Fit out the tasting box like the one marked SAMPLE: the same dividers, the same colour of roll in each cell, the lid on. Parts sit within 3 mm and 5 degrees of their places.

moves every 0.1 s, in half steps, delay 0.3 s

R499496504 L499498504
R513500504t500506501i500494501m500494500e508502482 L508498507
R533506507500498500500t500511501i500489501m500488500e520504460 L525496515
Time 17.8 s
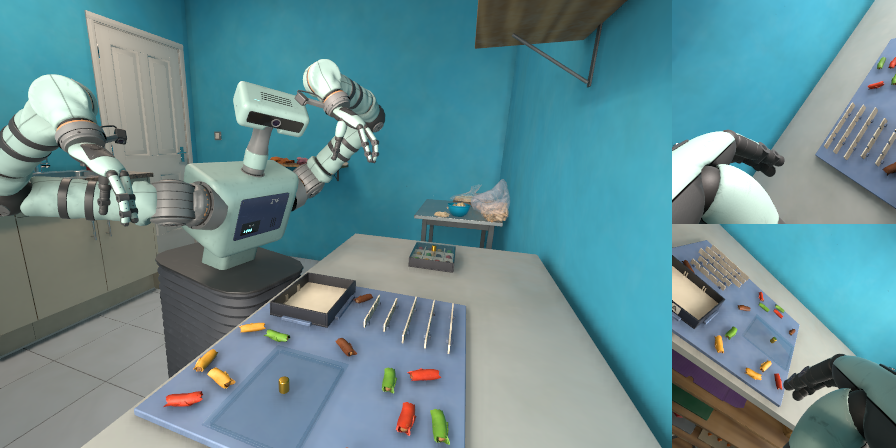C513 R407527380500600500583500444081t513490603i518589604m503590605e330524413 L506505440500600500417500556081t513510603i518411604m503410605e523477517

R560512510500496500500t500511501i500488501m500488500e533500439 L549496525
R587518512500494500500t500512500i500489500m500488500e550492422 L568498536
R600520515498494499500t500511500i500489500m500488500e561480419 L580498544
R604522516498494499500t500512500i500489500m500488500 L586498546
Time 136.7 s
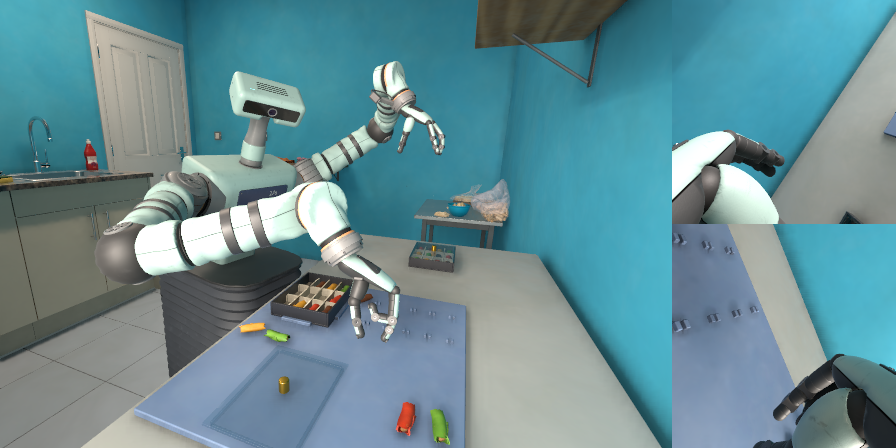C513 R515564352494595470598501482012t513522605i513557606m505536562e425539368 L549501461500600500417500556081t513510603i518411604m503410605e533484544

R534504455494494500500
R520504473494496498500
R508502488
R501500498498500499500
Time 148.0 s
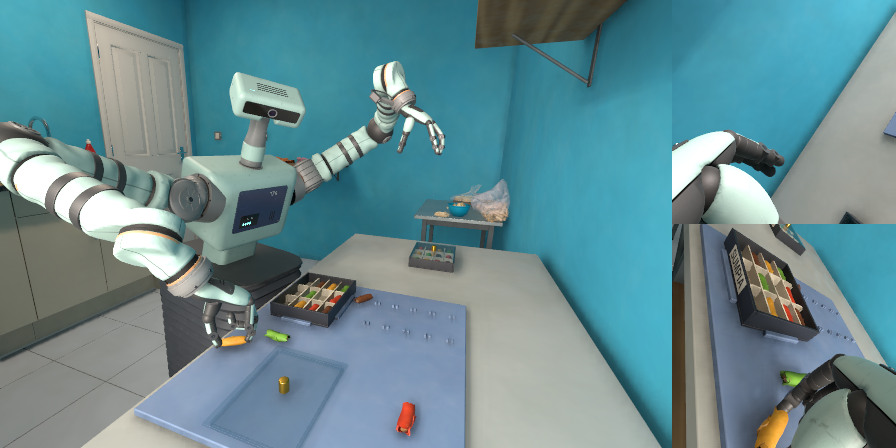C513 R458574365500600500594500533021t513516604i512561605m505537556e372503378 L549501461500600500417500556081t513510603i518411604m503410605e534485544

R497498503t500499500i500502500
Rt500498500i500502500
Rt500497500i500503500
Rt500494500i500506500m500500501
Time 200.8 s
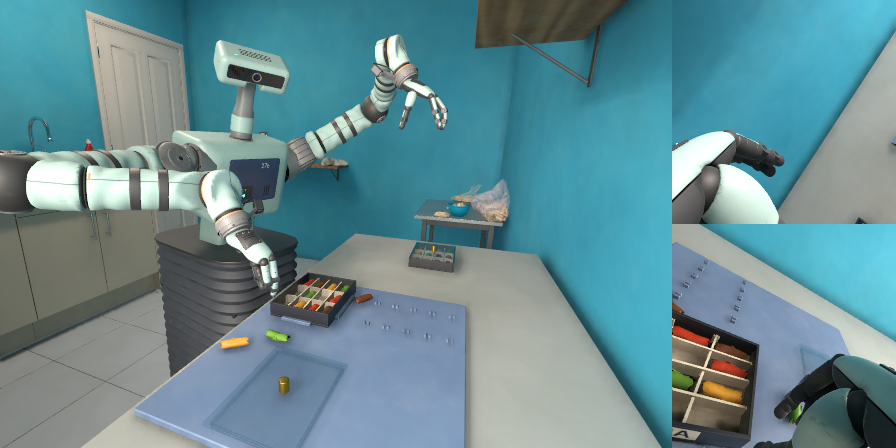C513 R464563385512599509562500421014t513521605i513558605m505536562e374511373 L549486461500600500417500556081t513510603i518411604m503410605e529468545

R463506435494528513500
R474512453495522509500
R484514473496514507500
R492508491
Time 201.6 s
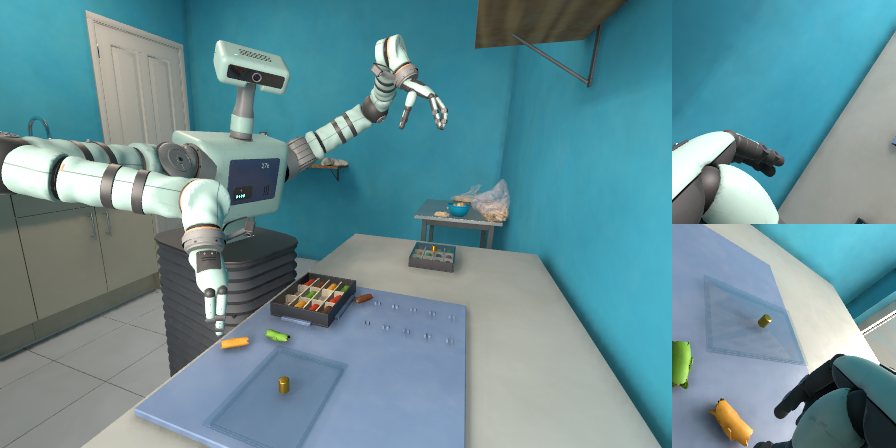C513 R453566364500600500535500406014t513521605i513558605m505536562e371506374 L549486461500600500417500556081t513510603i518411604m503410605e529468545

R503518503500496500500
R507536504500494500500t500503500i500497500
R505534504t500505500i500495500
R503524505t500505500
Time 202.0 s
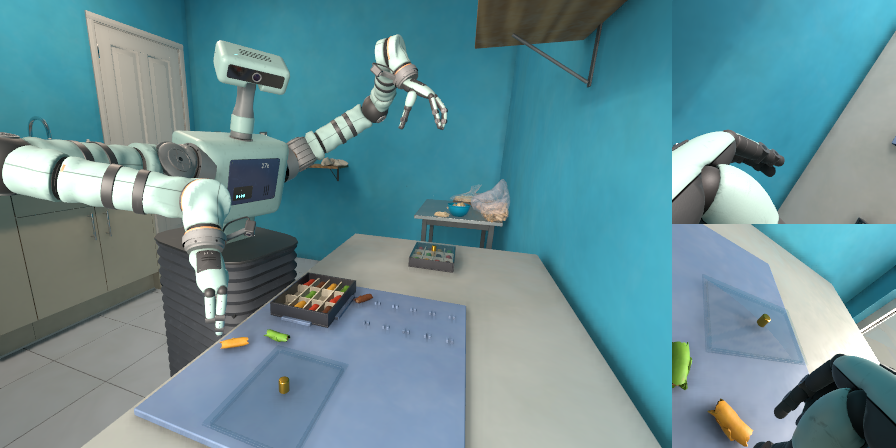C513 R453568364500600500536500407014t513521605i513558605m505536562e372508374 L549486461500600500417500556081t513510603i518411604m503410605e529468545

R501510504t500505500i500495500
Rt500505500i500495500
R497496501t500505500i501495500
Rt500502499i500498499
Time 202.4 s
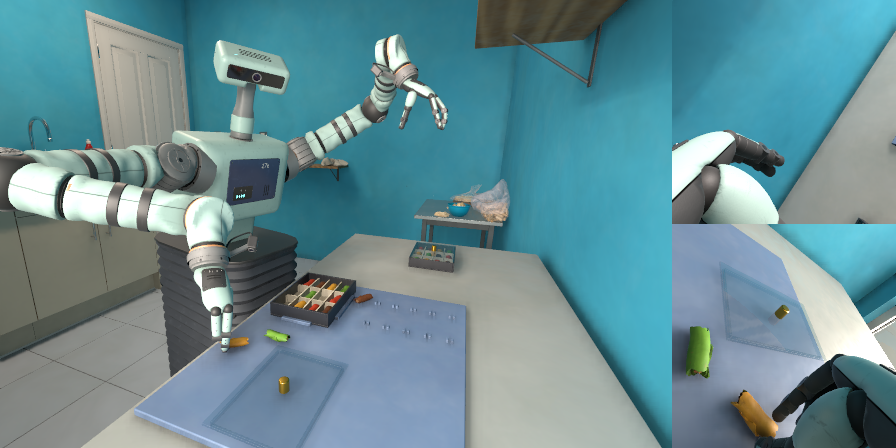C513 R454574364500600500537500407006t513526605i513554605m505536562e373513373 L549486461500600500417500556081t513510603i518411604m503410605e529468545

Rt500504498i501495498m500500499
Rm500500497
Rt501506499i501494499
Rm500500497
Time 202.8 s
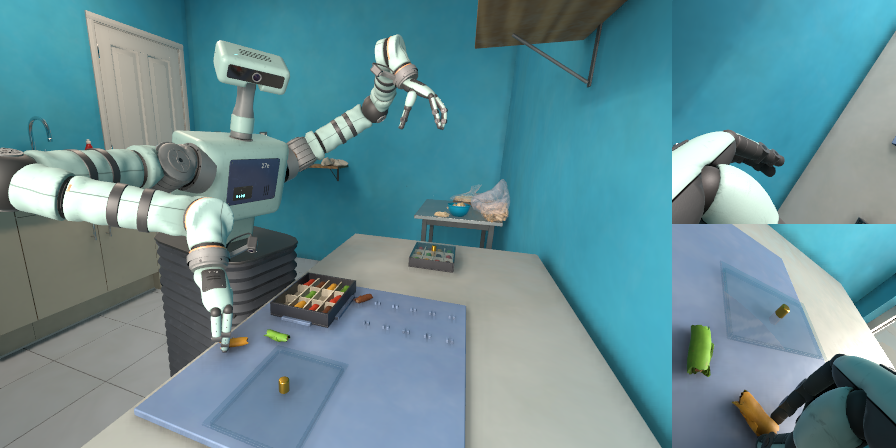C513 R454574364500600500537500407004t513527605i513552605m505537562e373512373 L549486461500600500417500556081t513510603i518411604m503410605e529468545

R499486502497496501500m500500497
R501472504496492505500
R506458513494486513500
R513452523492480518500
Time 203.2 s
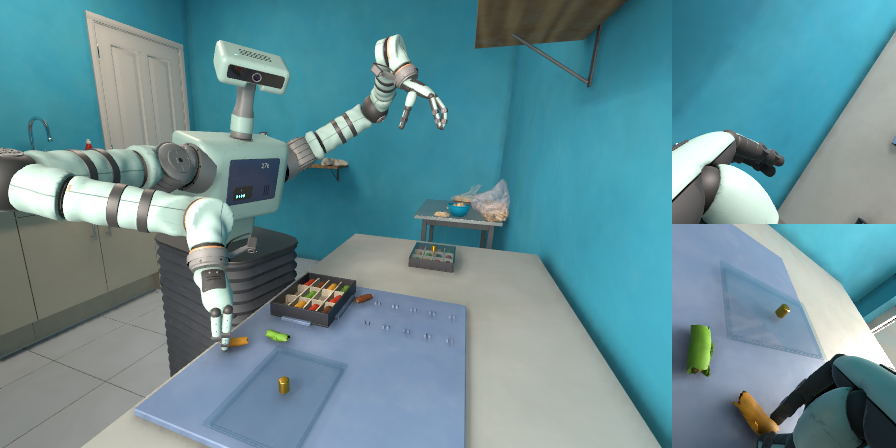C513 R454573364499600500538500408003t513528605i513551606m505537558e373512373 L549486461500600500417500556081t513510603i518411604m503410605e529468545

R520456534489476520500
R523464544489474520500
R527474551487474519500
R530482555485474518500
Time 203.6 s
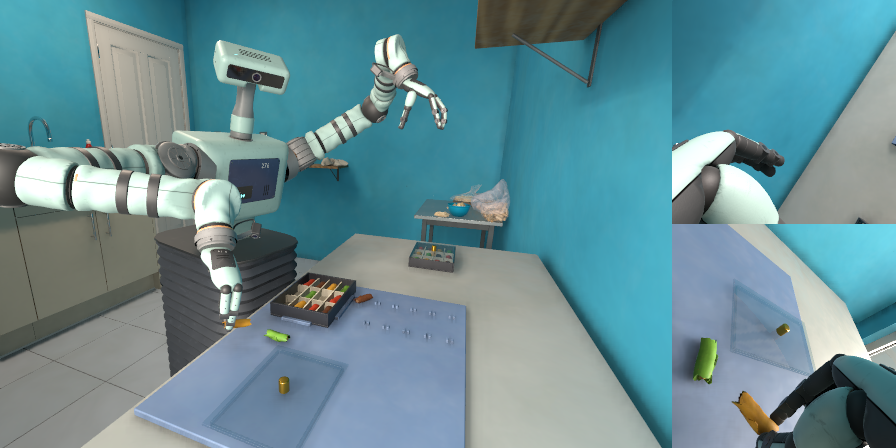C513 R456564368488599492551500414003t513529605i513550606m505537557e377511372 L549486461500600500417500556081t513510603i518411604m503410605e529468545

R531490557485474518500
R529496558485474518500
R529498556483474518500
R529498556482474515500
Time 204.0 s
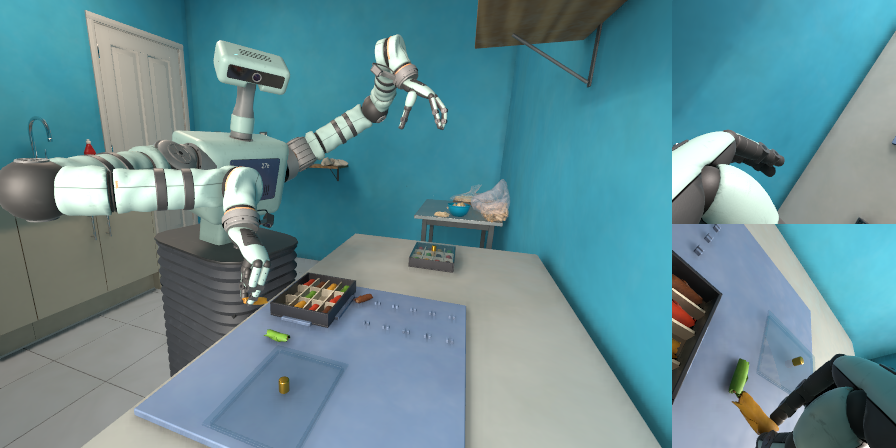C513 R462561379477595479567500426003t513529605i513550606m505537557e391517369 L549486461500600500417500556081t513510603i518411604m503410605e529468545

R529498558483474513500
R529498558481474513500
R529498558481474513500e588474515
R527498558481474513500e588454519
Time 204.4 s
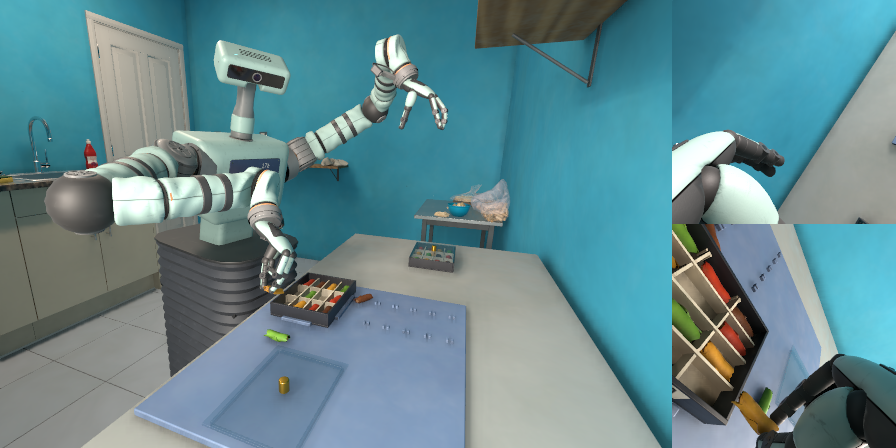C513 R469561391472588461581500441003t513529605i513550606m505537557e408520370 L549486461500600500417500556081t513510603i518411604m503410605e529468545

R524500554482476511500e582460526
R520502547485480508500e572472531
R514504534488486504500e553482524
R507504523492490504500e534492518
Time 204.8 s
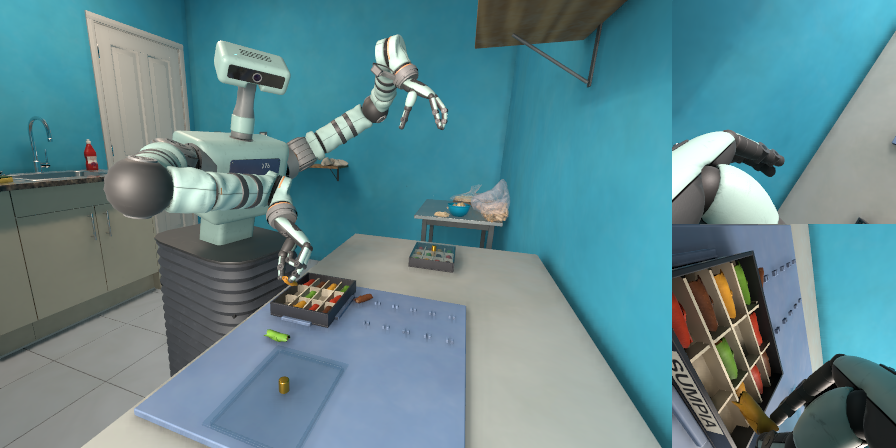C513 R475561402474578443591500458003t513529605i513550606m505537557e427512374 L549486461500600500417500556081t513510603i518411604m503410605e528467545

R502500513
hold
hold
hold
